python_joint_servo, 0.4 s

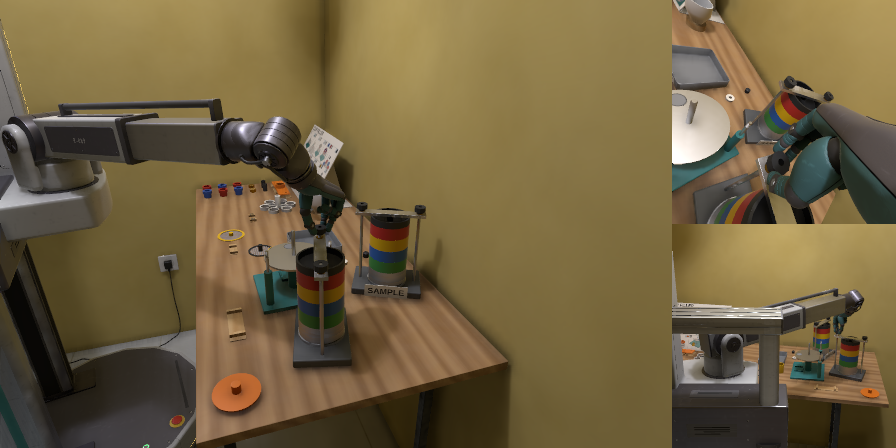R joints 56 94 225 35 -83 -73, 544 -537 1024, -1 0 -100, 96 28 0, 20, tips 15 30 122, 24 66 123, 6 64 123, -7 29 64, -17 31 57. Torso joints 672. Base. Camera 204 -1240 1376, 43 80 -40, 88 -48 0
arm.servo_j([0.976, 1.646, 0.225, 0.612, -1.454, -1.277])
arm.gripper.move(0.020)
arm.move_thumb(0.015, 0.030, 0.122)
arm.move_index(0.024, 0.066, 0.123)
arm.move_middle(0.006, 0.064, 0.123)
arm.move_ring(-0.007, 0.029, 0.064)
arm.move_little(-0.017, 0.031, 0.057)
torso.move(0.672)
base.move(0.000, 0.000, 0.000)

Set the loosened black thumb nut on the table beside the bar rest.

arm.servo_j([0.976, 1.659, 0.226, 0.610, -1.464, -1.269])
arm.gripper.move(0.005)
arm.move_thumb(0.014, 0.042, 0.119)
arm.move_index(0.023, 0.060, 0.122)
arm.move_middle(0.006, 0.057, 0.121)
arm.move_ring(-0.008, 0.029, 0.063)
arm.move_little(-0.016, 0.031, 0.057)
